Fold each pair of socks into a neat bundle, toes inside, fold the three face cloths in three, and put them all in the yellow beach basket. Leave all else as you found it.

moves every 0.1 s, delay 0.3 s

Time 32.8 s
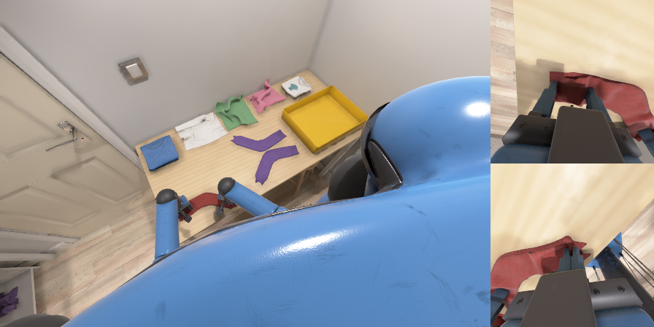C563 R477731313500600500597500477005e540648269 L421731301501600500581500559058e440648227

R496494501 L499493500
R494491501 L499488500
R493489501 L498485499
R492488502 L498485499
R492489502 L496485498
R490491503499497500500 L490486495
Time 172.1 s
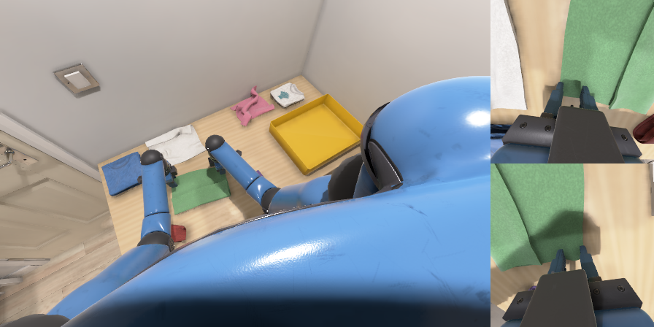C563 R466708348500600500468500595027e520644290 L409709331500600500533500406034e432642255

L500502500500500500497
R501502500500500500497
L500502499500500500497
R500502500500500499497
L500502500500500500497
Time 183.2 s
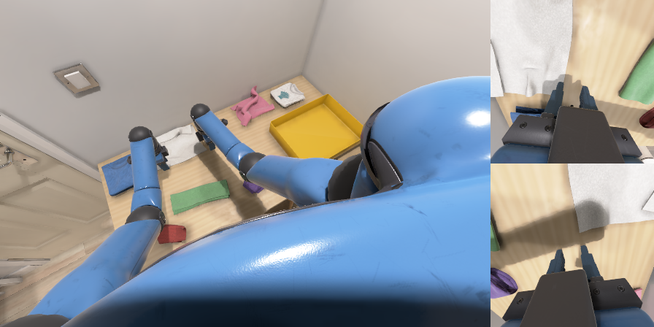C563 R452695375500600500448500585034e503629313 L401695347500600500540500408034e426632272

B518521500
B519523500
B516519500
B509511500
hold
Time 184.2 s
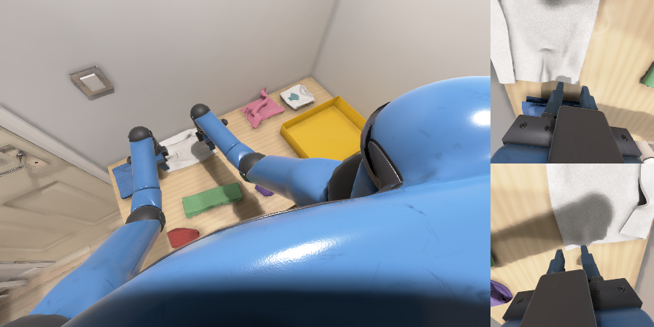C563 R451695375500600500448500585034e501629313 L400695348499600500540500408034e424633272

hold
hold
hold
R501500500 L501500500
R499506501 L499506502
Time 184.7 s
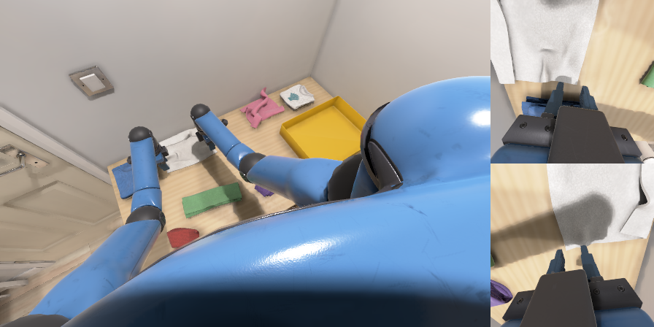C563 R453696374500600500448500585034e504629313 L402696347500600500540500408034e427633271

R498511502 L498512503
R498515502500499500500 L498516504500501500500
R499518502 L499517505
R499517502 L499516504
R500514501 L500514503
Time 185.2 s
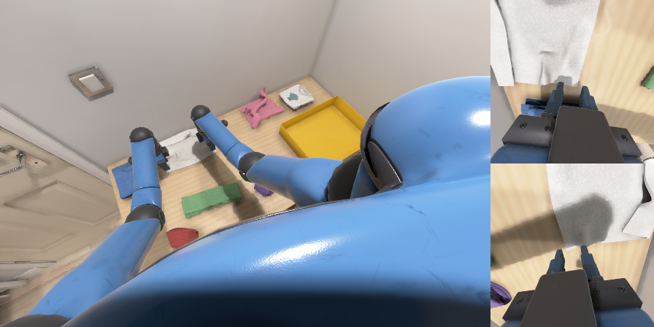C563 R452700375500600500447500585034e502628314 L401700349500600500539500408034e426631273

R500511500 L500512501
R500509500 L500509500
R500506500500499500500 L499506500
R500505500 L500504500
hold
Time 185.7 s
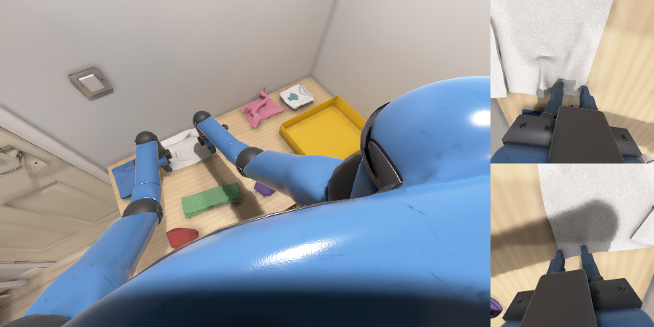C563 R451708376500600500447500585034e500625317 L401708350500600500539500408034e425629276

hold
L500502500
hold
R500502500500500500497 L500502499500500500497
hold
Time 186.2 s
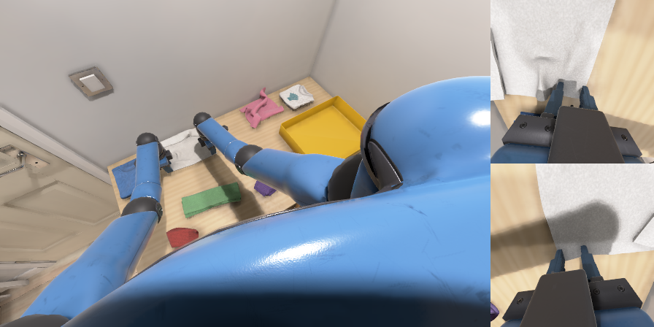C563 R451708376500600500446500584034e499624318 L400709350500600500539500408034e424628277

hold
R500502500500500500497 L500502500500500500497
hold
R500502499500500500497 L500502500499500500497
hold
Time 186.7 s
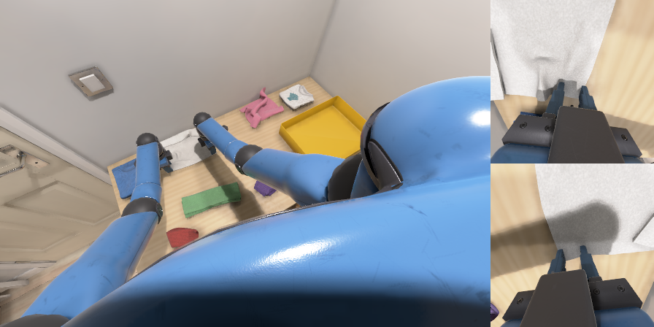C563 R451708376500600500446500584028e499624318 L400709350499600501539501408028e424629277

R500502500500500500497 L500502499500500500497
hold
R500502500500500500497 L500502499500500499497
hold
R501502499500500500497 L500502500499500500497
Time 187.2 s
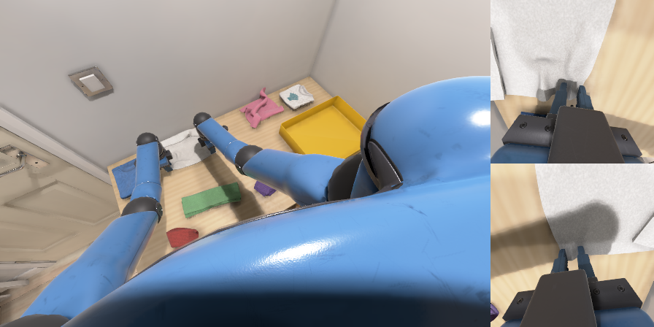C563 R451708376500600500446500584022e500625317 L400709350499600501539501408022e424629277

hold
R500502500499500500497 L500502499500500500497
hold
R501502500500500500497 L500502499500500500497
hold
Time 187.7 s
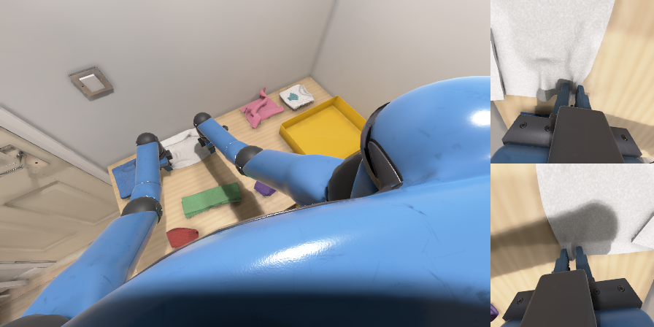C563 R451708376500600500446500584014e500624318 L400709350500600500539501408014e424629277

R500502499500501500497 L500502500499500500497
hold
R500502500500500500497 L500502500500500500497
hold
hold
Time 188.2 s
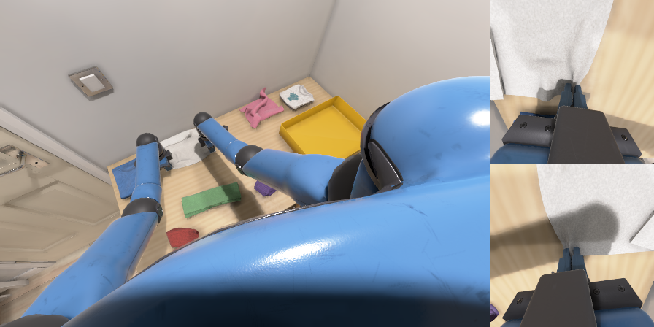C563 R451708376499600500447499585007e500625318 L400709350500600500539500408007e424628277

hold
hold
R501497500500502500507 L501497500500499500507
R502492500501504500500 L501492500501498500500
R502486500502506501500 L500486502502498501500
R501480501503507501500 L500480503503498501500
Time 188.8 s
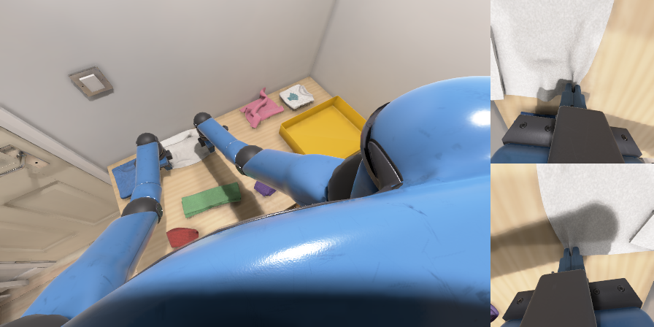C563 R451708376499600501447499585005e500625317 L400708350500600501539501408005e424629277

R502478500503506501500 L500477502503498502500
R502477500503504502500 L500476502503498502500
R501475502504502502500 L499474503504499502500
R499472503505501502500 L498473504505500502500
R498469504507500503500 L498469504506500503500
